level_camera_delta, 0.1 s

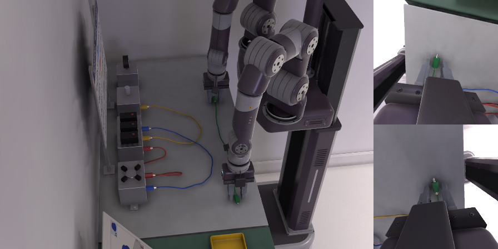R 100 1233 1448, -1 99 11, 100 0 9, 30. L 150 1232 966, 2 99 -10, -99 1 -11, 29. Base. Camera 1254, -1 69 72, 100 1 0

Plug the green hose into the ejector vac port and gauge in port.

R500503500500500500500 L500502500500500500500 B500500500
